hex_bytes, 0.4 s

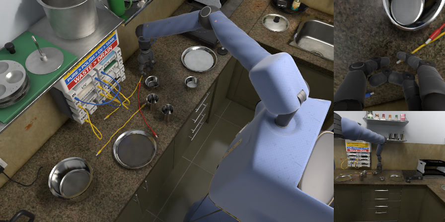R -130 1479 1320, 0 100 0, -83 0 -56, 0, tips 0 -10 169, 15 28 178, -15 -25 119. Base. Camera 1502, 0 83 55, 100 0 0

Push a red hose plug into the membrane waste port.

6279087FC8077FC800FFF80080080080080A7F3800800800800800800
